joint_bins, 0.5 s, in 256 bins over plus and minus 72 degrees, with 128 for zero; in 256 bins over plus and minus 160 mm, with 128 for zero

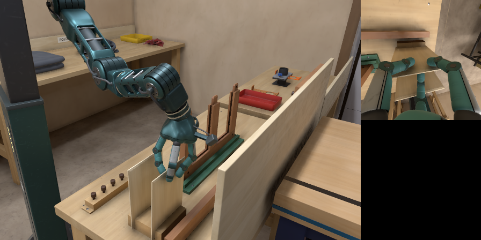R joints 87 54 53 24 -96 106, 120 -584 972, -25 -6 -97, -96 18 24, 31, tips 0 -24 153, 21 12 152, -21 12 152. Torso joints 701. Base. Camera -242 -1106 1422, 54 73 -43, 81 -58 3

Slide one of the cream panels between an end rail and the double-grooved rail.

128 127 125 128 131 126 53 128 130 128 126 127 128 130 127 128 128 128 128 128
